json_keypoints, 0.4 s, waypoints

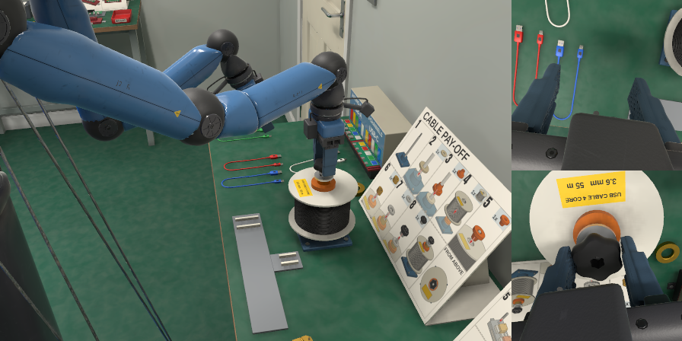R 595 95 1003, 0 0 -100, -10 99 0, 47. L 494 308 1019, 42 0 -91, 0 -100 0, 70. Base. Camera 326 -858 1630, 10 83 -54, 99 -14 -4
{"right": {"points": [595.2, 95.0, 1123.2, 598.4, 61.7, 1003.1, 591.6, 128.6, 1003.2]}, "left": {"points": [443.9, 307.4, 1128.4, 494.0, 262.7, 1019.3, 494.1, 352.3, 1019.4]}, "base": [0.0, 0.0, 0.000]}

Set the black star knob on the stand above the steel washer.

{"right": {"points": [595.3, 95.2, 1118.9, 597.7, 70.8, 998.9, 592.7, 119.6, 998.8]}, "left": {"points": [444.9, 307.4, 1128.4, 494.1, 262.5, 1019.0, 494.4, 352.2, 1019.1]}, "base": [0.3, 0.0, 0.000]}
